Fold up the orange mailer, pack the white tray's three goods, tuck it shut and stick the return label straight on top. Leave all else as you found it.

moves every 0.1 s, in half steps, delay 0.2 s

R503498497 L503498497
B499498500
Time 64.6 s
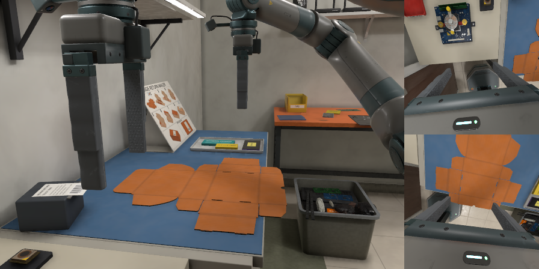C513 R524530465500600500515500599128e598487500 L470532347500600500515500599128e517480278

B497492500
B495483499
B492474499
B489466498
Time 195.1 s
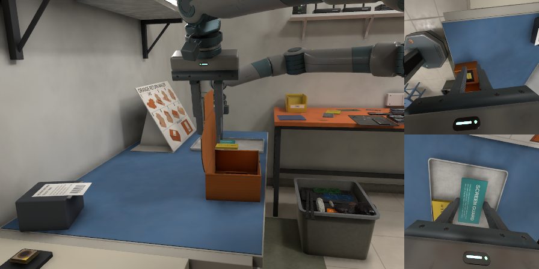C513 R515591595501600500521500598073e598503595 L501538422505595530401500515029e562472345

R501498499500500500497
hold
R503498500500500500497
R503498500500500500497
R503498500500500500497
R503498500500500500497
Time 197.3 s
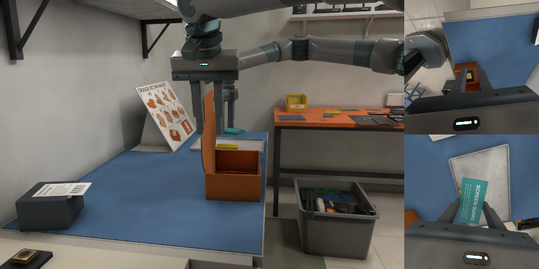C513 R522572574500600501558500582069e603488598 L501538422505595530401500515029e562472345

R534482408499550499497
R533482409500550500497
R533482409500550500500
R530482403500550500497
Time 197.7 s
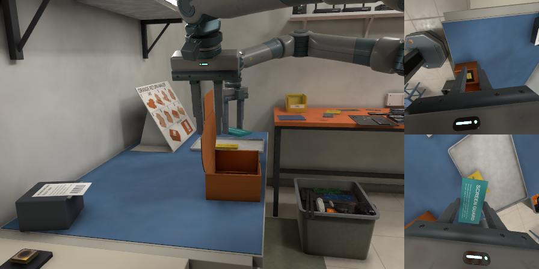C513 R528570558500600500578499562069e602484596 L501538422505595530401500515029e562472345

R525484395497548500497
R514486383497546500500e454480447
R502490373499544501497e440482430
R489494365500540500497e431484414
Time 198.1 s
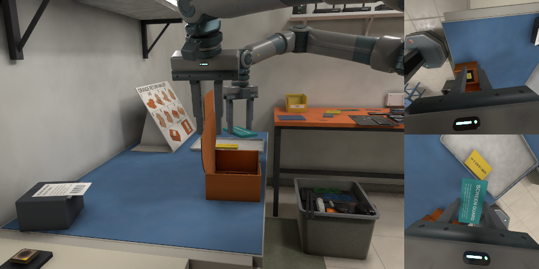C513 R532567543500600501593500537069e599480592 L501538422505595530401500515029e562472345

R478498362500534500497e426492402
R472500362500530500497e427494395
R468500363499528501497
R468500363499528501497
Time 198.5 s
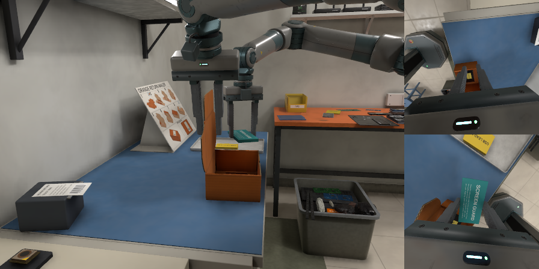C513 R531566521500600501599500515069e589477580 L501538422505595530401500515029e562472345

R468502363499528501497
R468502363499528501497
R470502364499528501497
R474500387499522501497e461510394
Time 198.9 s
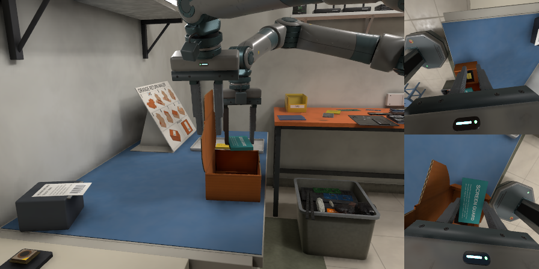C513 R526567498500600501600500498069e578476562 L501538422505595530401500515029e562472345

R486498429499514501497
R494498470499506501497
R500498494499502501497
R503498503499500501497
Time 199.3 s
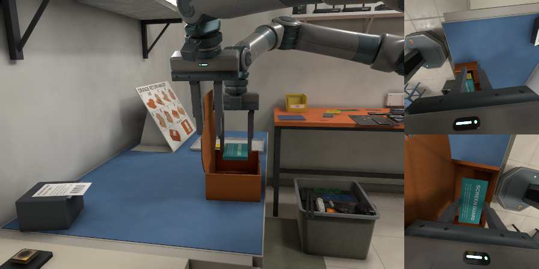C513 R521567479501600501599500485069e571478544 L501538421505595531401500515029e562472345

R503498503500500500497
R503498500500500500497
R503504500500500500497
R503532500500500500497
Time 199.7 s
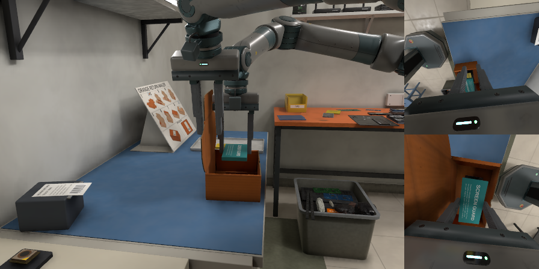C513 R521567478500600500599500484069e571478543 L501538422505595530401500515029e562472345

R503566503
R504592504
R501598504
R503580503
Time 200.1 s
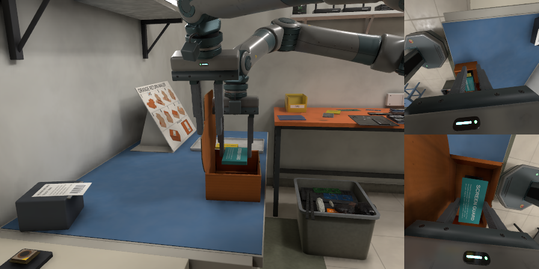C513 R521572478501600500599499484069e570480543 L501538422505595531401500515029e562472345

R503554500
R504530502
R504518502
hold
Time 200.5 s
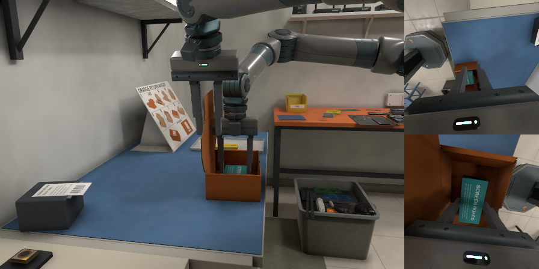C513 R521586478501600500599499484069e569489542 L500538422505595531401500515029e562472345

R501504501500500500510
R501500501
hold
hold
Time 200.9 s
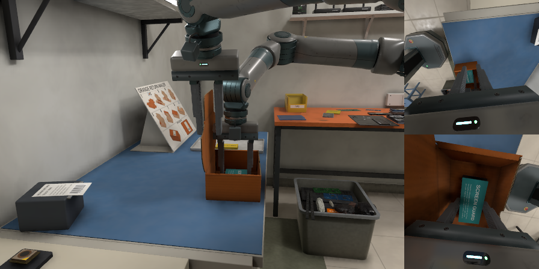C513 R521588478500600500599500484069e568491542 L501538422505595531401500515029e562472345

R503490503
R501452501
R503408503499498501500e508444503
R505376512499494501500e516426515
R510374526500488500500
